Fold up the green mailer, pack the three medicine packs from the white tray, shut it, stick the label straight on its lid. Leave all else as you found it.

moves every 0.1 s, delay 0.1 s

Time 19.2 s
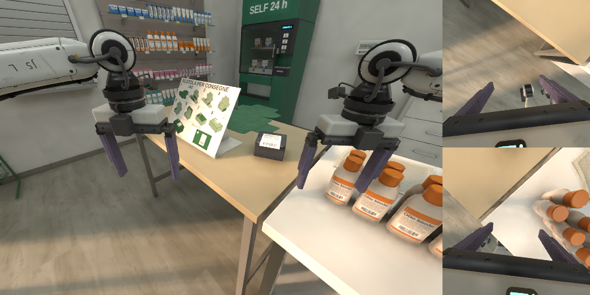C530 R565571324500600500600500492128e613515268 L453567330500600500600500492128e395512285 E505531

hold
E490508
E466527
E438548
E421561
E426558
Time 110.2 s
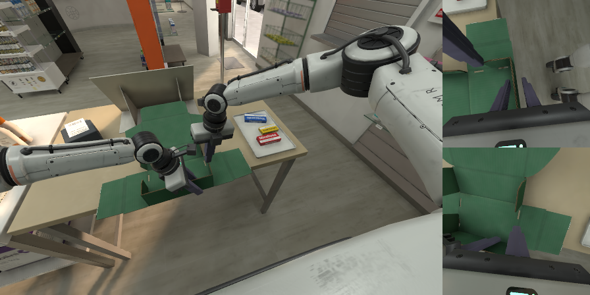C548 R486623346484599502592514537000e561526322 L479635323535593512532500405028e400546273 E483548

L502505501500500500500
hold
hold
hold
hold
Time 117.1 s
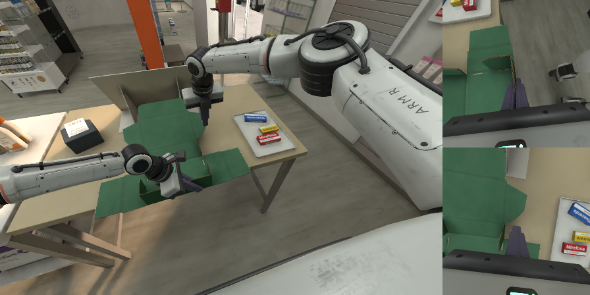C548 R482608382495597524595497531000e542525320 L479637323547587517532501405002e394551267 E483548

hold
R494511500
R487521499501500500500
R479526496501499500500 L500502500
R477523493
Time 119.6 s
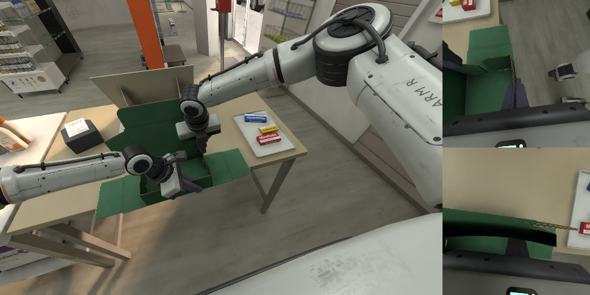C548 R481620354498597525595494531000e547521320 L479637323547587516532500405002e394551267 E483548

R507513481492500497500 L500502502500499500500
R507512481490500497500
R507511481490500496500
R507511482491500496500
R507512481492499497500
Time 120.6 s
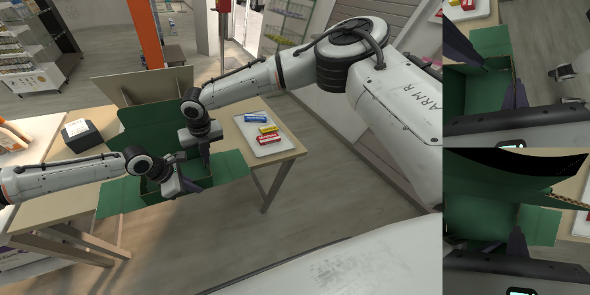C548 R485623345503599510594494532000e548524321 L480637323547587516532500405002e394551267 E483548

hold
hold
hold
hold
hold
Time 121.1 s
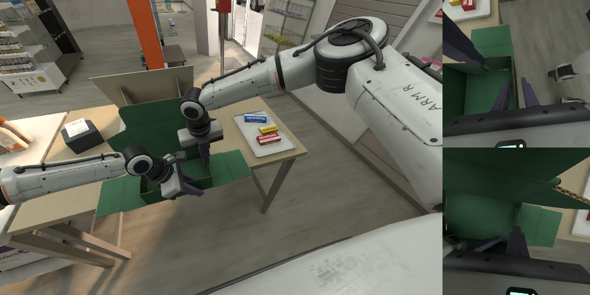C548 R485623344504599509594494532000e548524321 L480637323547587517533500406029e394551267 E483548

L497500501500500500503
L487481498
L477458494e477475484
L472448491e474470479
L472451492499498500504e477473478
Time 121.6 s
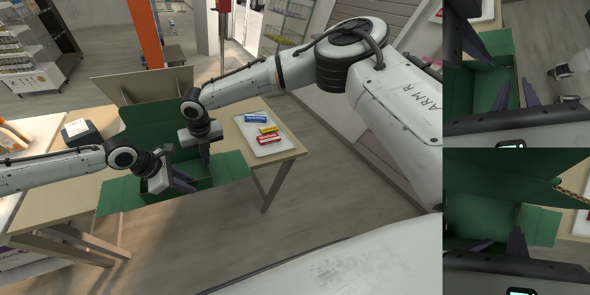C548 R485623344504600509594494532000e548524321 L469620320547587517534500406036e385543261 E483548

Re498502500 L472467497495487502500e485476484
L472484501491476504500
L471495504489469505500
L471500506488466506500
L471501507487465506500
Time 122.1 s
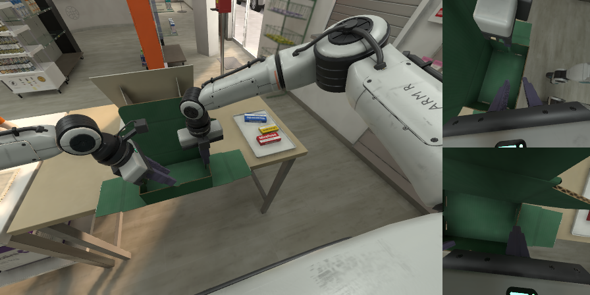C548 R485623344504599509594493532000e548523321 L455613321532592521572491431036e381533256 E483548

L471501507487465506503e507487508
L471501506488465506500e508485508
L471500506488465506500
L471501506488465506500
L471501507488466506500
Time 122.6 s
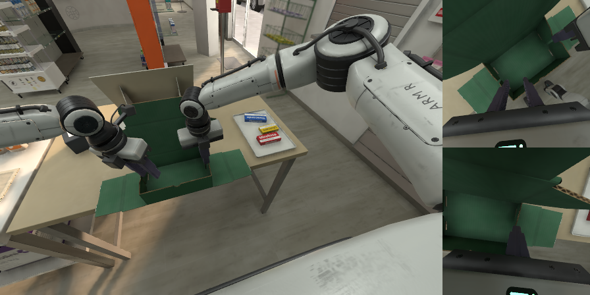C548 R485622344504599509594494532000e548523321 L439613324509599512599492493039e386526261 E483548

L473506506489469506500
L477513505491473505500e512503513
L487531503494484503500e510511511
L496544501498494501496e507519508
L499540500
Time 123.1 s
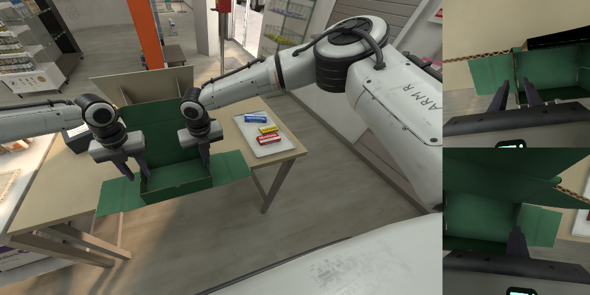C548 R485622344504599509594494532000e548523321 L429625326500600499594500533039e391531267 E483548

L500526501501501500461
L500513501501501500500
L500504500
hold
hold
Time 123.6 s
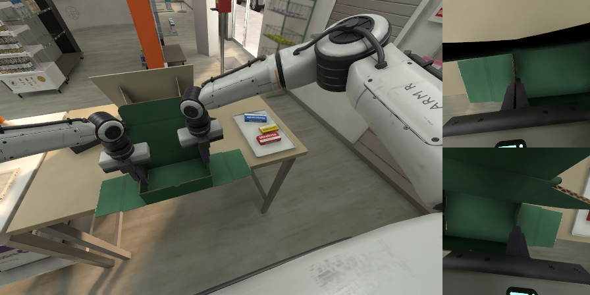C548 R485622344504599509594493532000e548523321 L429632326500600500595500533002e392535268 E483548

hold
R503494503 L500502501
R509484508499500501500 L500504501
R526484515498500506500e538490501 L500504500
R545492519497499511500e564496499 L500504500501500498500
R553497520496499514500e574505494 L500504500
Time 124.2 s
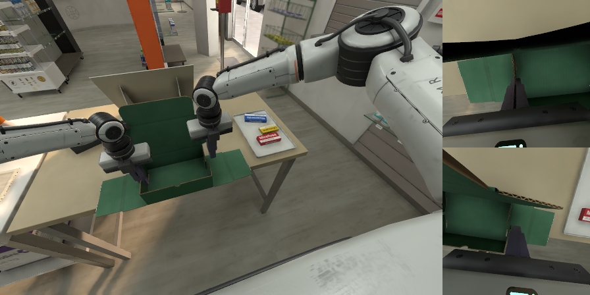C548 R496618350495600507594502533000e564521321 L429632326501600500595499532002e392535267 E483548

R554497519496499514500e573512487 L500504500501499497500
R554497519496498514500e565514482 L499504500501499497500
R552499518496498514500 L499504500501500497500
R546504516496499513500 L499504500501500497500
R537512514497499511500 L499504500501500497500
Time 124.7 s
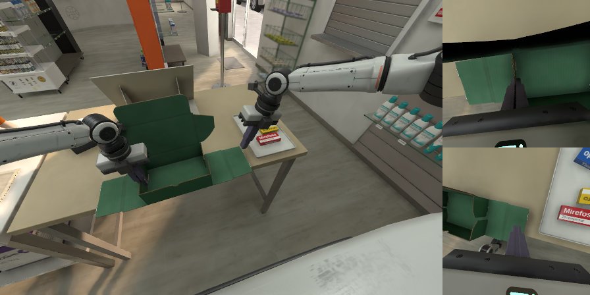C548 R527618360466594498588532534000e598529311 L429632326506600502594494533002e389536265 E483548

R519527508498499509500 L499504500501500497500
R503539502498499506500 L499504500501500498500
R497538500498500504500e493519504 L499504500501499498500
R497528500499500503500e494513503 L499504500501499497500
R499515500e497506501
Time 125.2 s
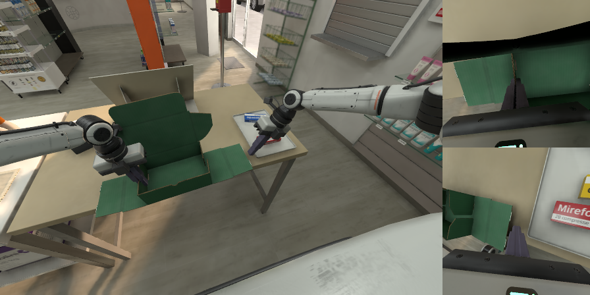C548 R529633361457590494584542534000e599540311 L428632326509600503594490533002e388537263 E483548

L500504500501500499500
R500501501
hold
hold
hold
R494500499
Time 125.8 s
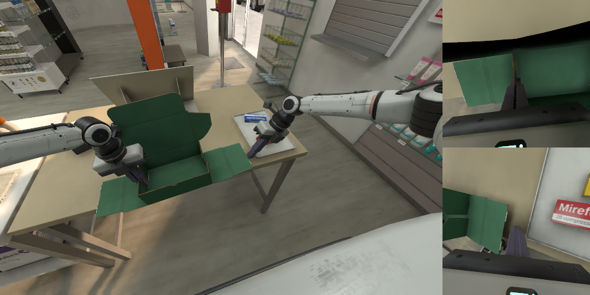C548 R529635361457590495584542534000e599541311 L428633326510599503594490533002e387537263 E483548

R489500497
R487500496
R488500496
R491496497 L501504500500500501500
R493492498 L501504500500500503500
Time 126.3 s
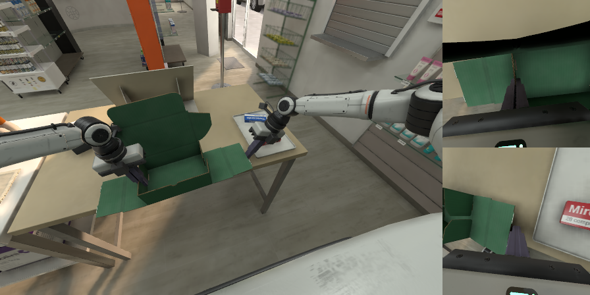C548 R524635359457590495584542534000e597541312 L428633326510599503594490533002e388537264 E483548

R494490498500500501500 L501505500499500505500
R493490497 L501505500498500505500
R493490498 L501505500499500505500
R492489498 L501505500499499503500
R488484496 L500505500500499502500
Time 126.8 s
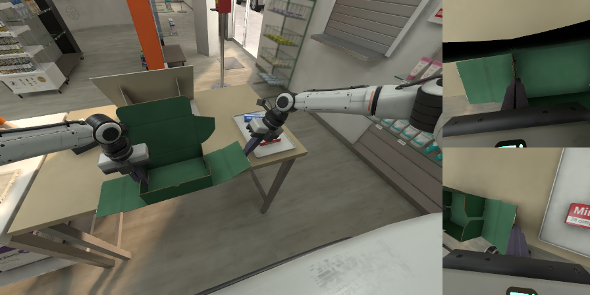C548 R521629358457590495584542534000e597538312 L429633326501600500595499532002e392536267 E483548

R483477494e496486503 Le500501501
R480474493
R479475493500500500510
R478477493500500498509
R477480493500500497517
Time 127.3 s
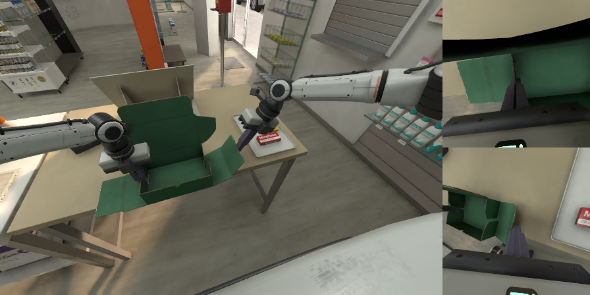C548 R511616355457590496584542534000e594530313 L429632326501600501595499533002e391535267 E483548

R475483492501500497500 L499506500499500501500
R474487491501500496526e481485507
R474491491501500496500e477486508
R474494492501500497506e478490507
R475500492e480494506
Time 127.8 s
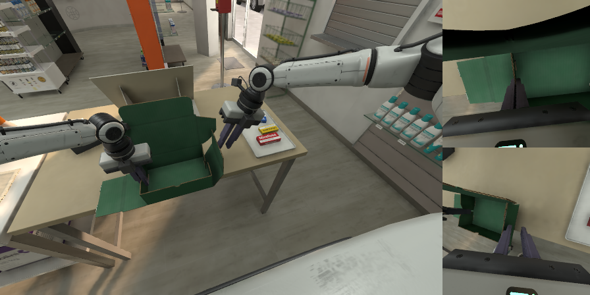C548 R496608350464593498587534534032e584523317 L429632326500600501595500532002e392535268 E483548

R476505492
R479508494
R483510496
R488512497
R492514498500500500503
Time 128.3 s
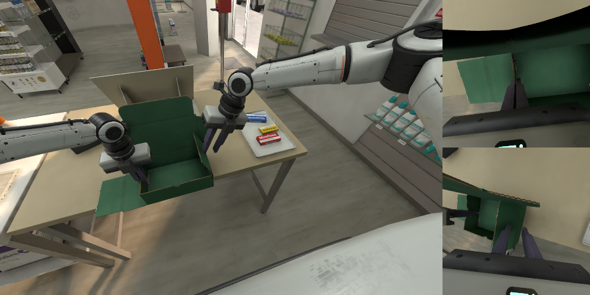C548 R487611346464593498587534534032e575524320 L429632326500600501595500532002e392535268 E483548

R495515499
R497514500
R499513500
R499512500500500499494
R499511499
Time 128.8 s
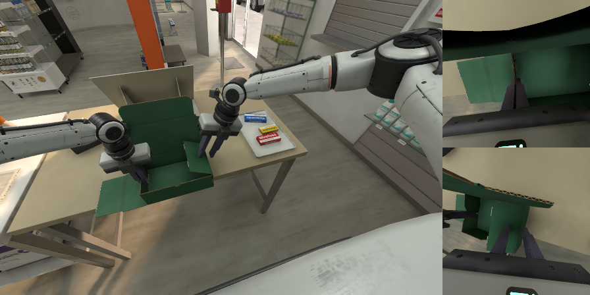C548 R484617346464593498587535534035e573527321 L429632326500600501595500532002e392535268 E483548

R499511499
R500511500
R501510500
R501509501500500497500
R501508501501500495500
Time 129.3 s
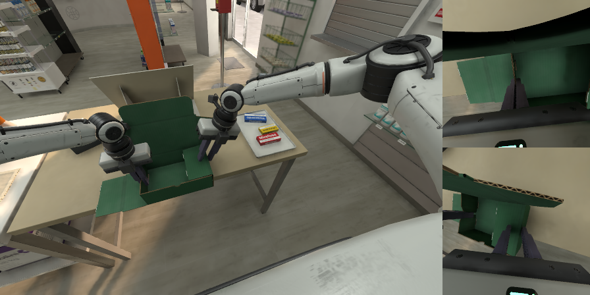C548 R483621345465594498588534534029e571529321 L429632326500600500595500532002e392535268 E483548

R501508500502500494500
R501508500502501493500e484491501
R501509500503501491500
R501511501503501490500
R501513501503501491500
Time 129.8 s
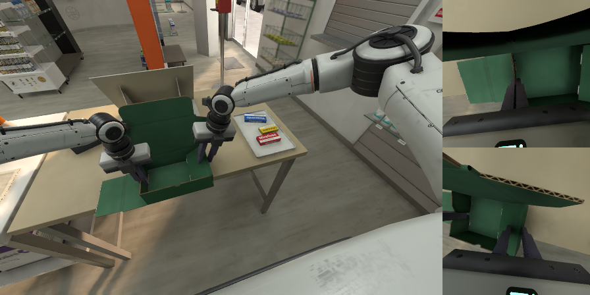C548 R482623345477597503592521534030e562525322 L429632326500600500595500532002e392535268 E483548

R501514500503501491500
R501514500502501491500
R500514500502500492500
R501514501503500492500
R501514501502501493490
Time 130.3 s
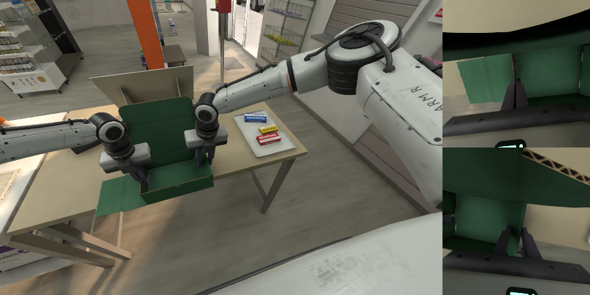C548 R482629345492599509594504533030e550525322 L429632326500600500595500532002e392535268 E483548

R503509502501500496500
R505504502500500498482
R506501503
R505500503500500500483
R504500501501499499500
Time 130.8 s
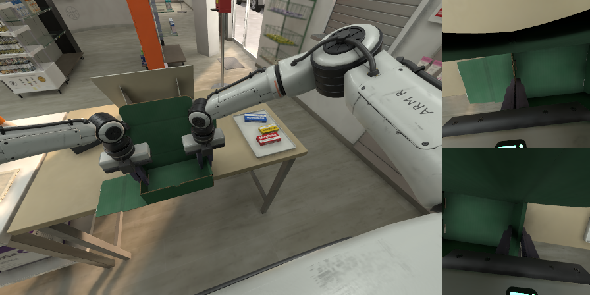C548 R484630346495599509595502532017e550526322 L429632326500600500595500533002e392535268 E483548

R502501500501499498492
R500500500501499498494
R500500500501499499494
R500500500500499499495
R499500500500499499495
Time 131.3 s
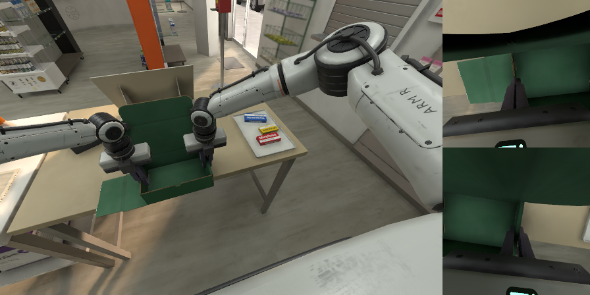C548 R485630346497599510595500532009e550525321 L429632326500600500595500532002e392535268 E483548

hold
hold
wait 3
R498503500
R498507500
R499511500e503510501
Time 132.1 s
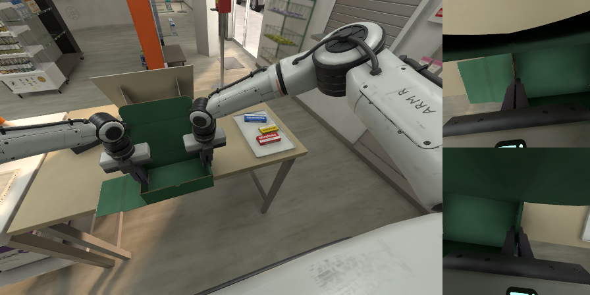C548 R485630346497599510595500532008e549526322 L429632326500600500595500533002e392536268 E483548

R499515500e503516502
R499518500
R499522500
hold
hold
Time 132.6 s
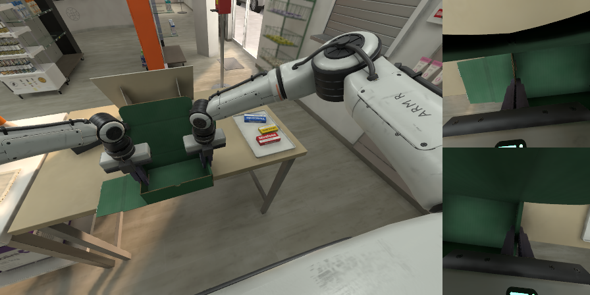C547 R484631347497599511595499531009e550528323 L429632327500600500595500533002e392536269 E483548

hold
L499502502
hold
hold
hold
L499502502500500500533
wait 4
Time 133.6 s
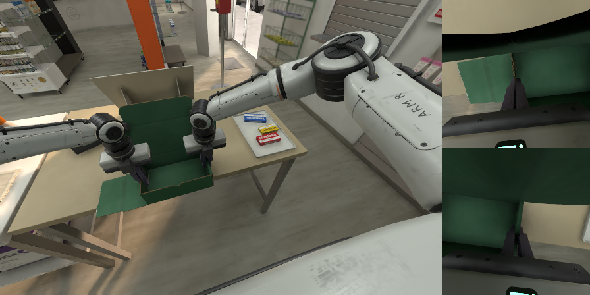C548 R484631347497599511595499532009e550528322 L429632327500600500595500533021e392536269 E483548

hold
hold
hold
L499496502
R499514499 L498482500
R499510499 L497469499
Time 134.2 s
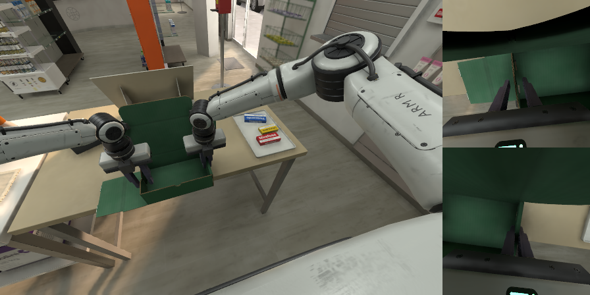C548 R484631346497599511595499532009e550528322 L429630326500600501595500533035e391534268 E483548

R499505499 L496463499
R504499501498499501500 L490467497500500498488e488482486
R518494505498499503500 L477483493504500493500e474493471
R530491510498500504500 L466496488507501489476e464503456
R534492512498500504500 L462501486509501487500
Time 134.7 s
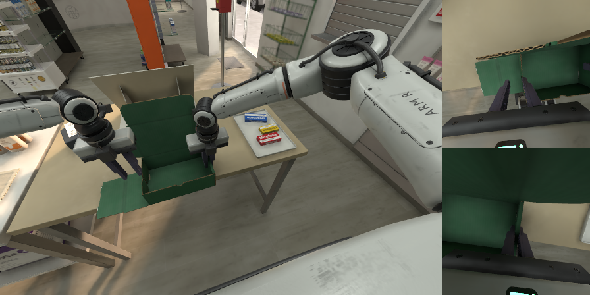C548 R490630347494599509594503533009e560527322 L421616323507600505594492532018e380528253 E483548

R533495512499500503500 L462501487509501487489
R527497509 L462501487509501487500
R518498506499500501500e516496497 L469506489508500489500
R508499503e505497499 L484520494505500492500
R502500502500501500500e500499500 L498531500502501495500
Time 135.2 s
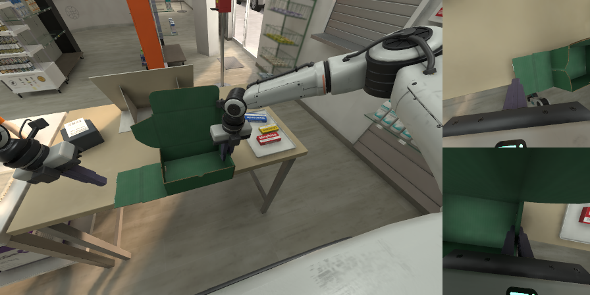C548 R504627352490599507594507533009e572526321 L403619317530593522589464527000e369536231 E483548

L503535502501501496500
L503532501501500496500
L502525500501500497500
L501517500
L500509501
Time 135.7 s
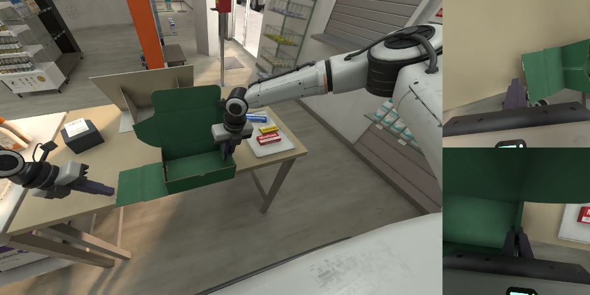C548 R504627352490599507594507532009e572526320 L404634317536590522587458525000e370543233 E483548

hold
hold
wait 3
R500500499
hold
hold
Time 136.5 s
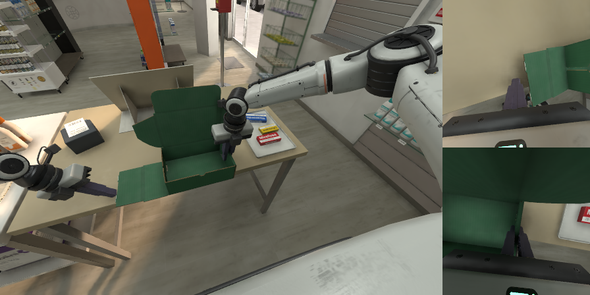C548 R504627352490599507594507533009e572526320 L404635317536590523587459526000e370543234 E483548

L505500501500500499500
L510501503
L512502504e502496506
L512501504e502495506
R500502500500500500500 L509495503e501497503
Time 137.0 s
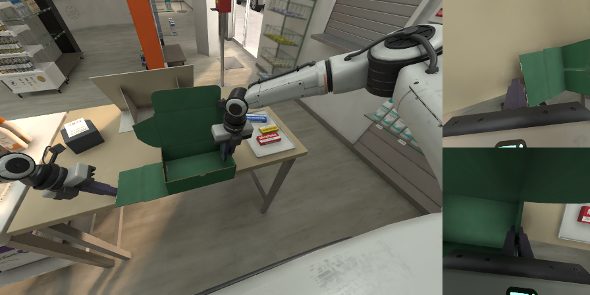C548 R504627352490599507594507532009e572525320 L408635318537590523587458526000e371543236 E483548

R500505500501500499500 L507491502
R499508499501500497500 L506490502
R498509499501500497500 L506490502
R497508499501500498500 L506489503
R498506500501499498500 L507488503
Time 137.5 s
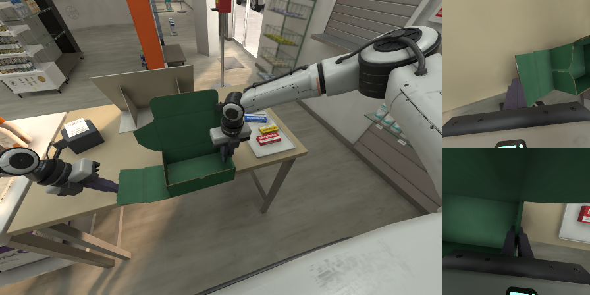C548 R504631352495599509595502532009e568527321 L411631320537590523587458526000e371541237 E483548

L513483504
R500504499 L517477506
L519474507500500500500
L520475508500500500510
L522478508499500502509e506487512
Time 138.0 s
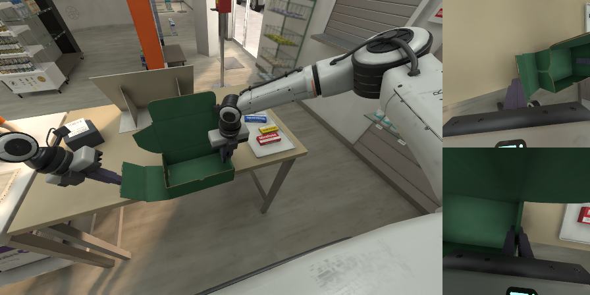C548 R503631352496599511594500533009e567527322 L420618323536590523587458526000e372536239 E483548

R500504499499500500500 L524480509499500503517e508486517
L525483509499500503500e510485519
L525487509499500503518e512488521
L526490509498499503500
L526493510499499503524
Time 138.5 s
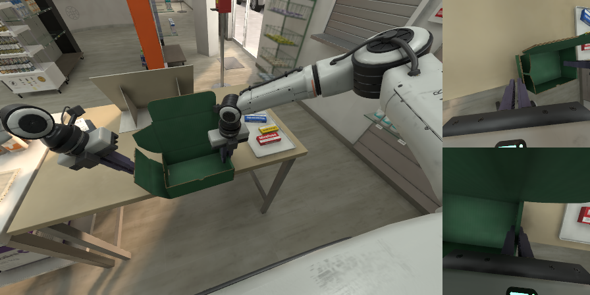C548 R503631352496599511595500533009e567527322 L434609328530593521589464527022e377529250 E483548

L525499510
L524504509
L520508507
L516510506
L512512505
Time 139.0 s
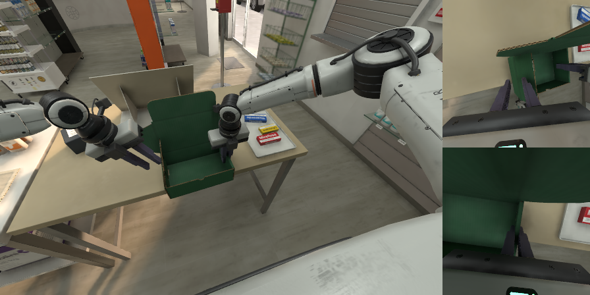C548 R503631352496599511595500533009e567527322 L446610332529593521590466528032e383529259 E483548

L508514503499500500503
L504515502
L501515501
L501514500
L501512500500500501494
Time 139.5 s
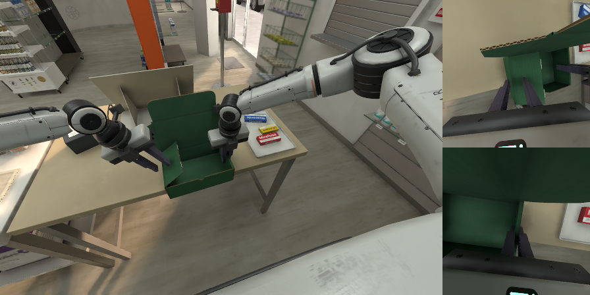C548 R503631352496599510595500533009e567527322 L449616333530593521590465528035e386532261 E483548

L501511500e503499503
L501511500e504499504
L501510500e502502502
L499509500e502506503
L499509499499500503500e503502503
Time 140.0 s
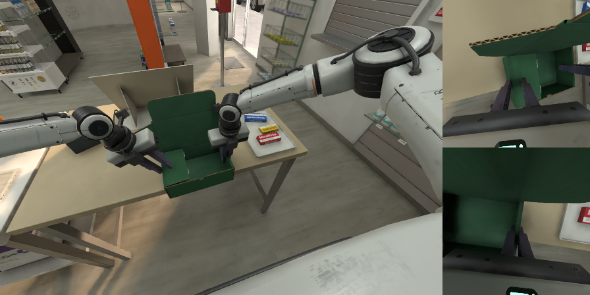C548 R503631352496599510595500533009e567527322 L450620333529593521590466528029e387534263 E483548

L499508499498500505500e507498507
L499508499497500506500
L499508500497499507500
L499509500497499508500
L499510500497499509500
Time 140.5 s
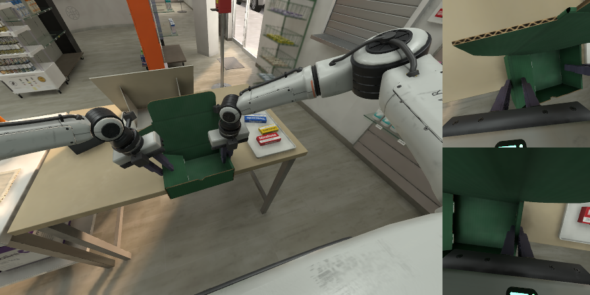C548 R503632352496599510595500533009e566527322 L450623334519597518592476530029e392532268 E483548

L499513500497499509500
L500514500497499509500
L500515499497499508500
L500515500497499508500
L500515500497500508500
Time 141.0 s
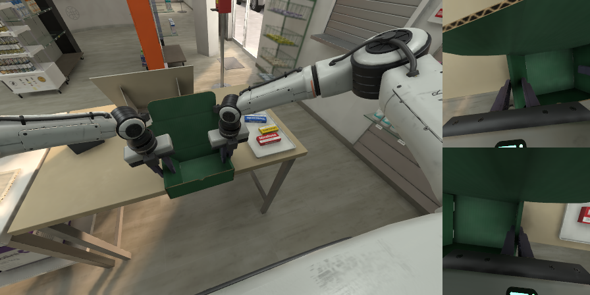C548 R503632352496599510595500533009e566527322 L450628334503599512594493532030e401532275 E483548

L499514499497500507490
L497510499
L496504499500500501482
L494501499
L494500499500500500482
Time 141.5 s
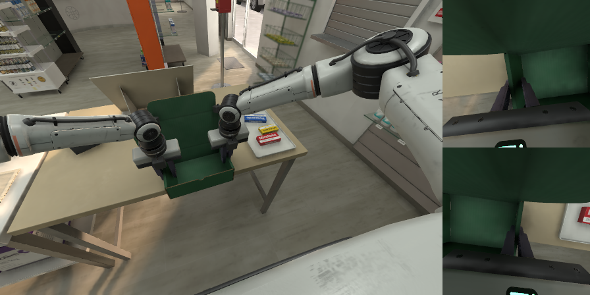C548 R503631352496599510595500533009e566527322 L450631333497599510595500533024e404533276 E483548

L495500499
L497500499499500502491
L499500500499500502493
L499500500499500502494e506494503
L500500501500500501494e505496503
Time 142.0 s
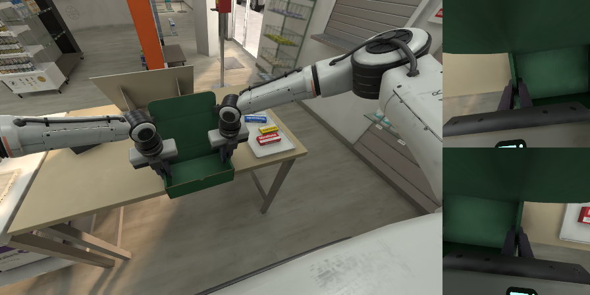C548 R503631352496599510595500533009e566527322 L449630333497599510594499533012e404532276 E483548

L500500501500500501494
L501500501
hold
hold
hold
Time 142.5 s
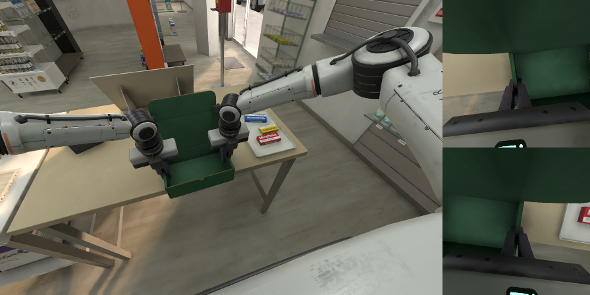C548 R504631352496599510595500533009e567527322 L448630333496599510594500533008e404531276 E483548

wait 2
L501504501
L501507501
L501511501
L501515501
L501518500500500500495
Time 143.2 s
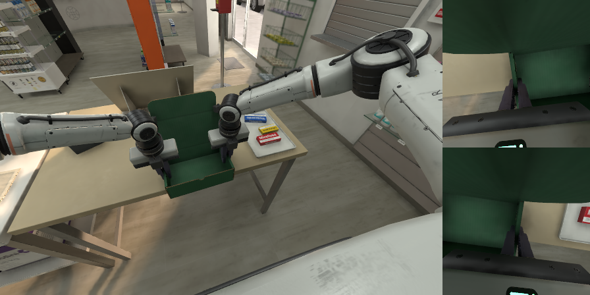C548 R504631353496599510595500532009e566527322 L448631333496599510595501533009e405532277 E483548

L501520500
L501519499
L501516499
hold
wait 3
R500502499 L501508499
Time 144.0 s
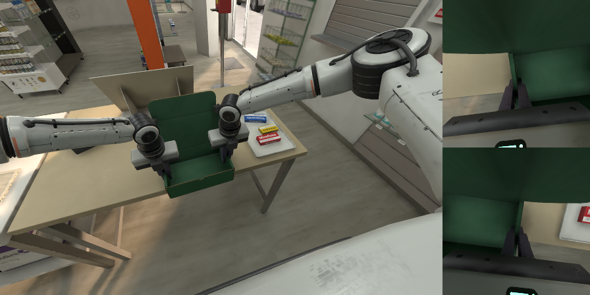C548 R504631353497599510595500532009e566527322 L448633333496599511595501532008e405533277 E483548

R500500499 L501502499
R500497498 L502498497
R501493496 L503494496
R501490496 L502490496
R501490495 L502490496
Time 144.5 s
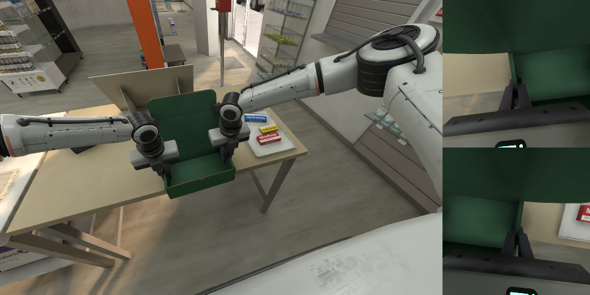C548 R504628351497599510595500533009e568525321 L449629331496599510595501533008e404531276 E483548

R503491491 L504491493
R506491486500501500500 L506491490500501499500
R507491484500502500500 L507491488500502499500e498490498
R507491484e516499497 L507491488
R507491484500501501500 L507491488499501500500
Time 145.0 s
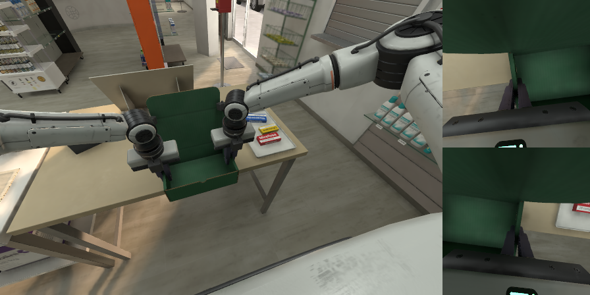C548 R508624344497599510595500530009e574522320 L452625326497599511595500530008e402527275 E483548

R506492485500502501500 L506492489499502500500
R503495491 L504495493
hold
hold
R499500500
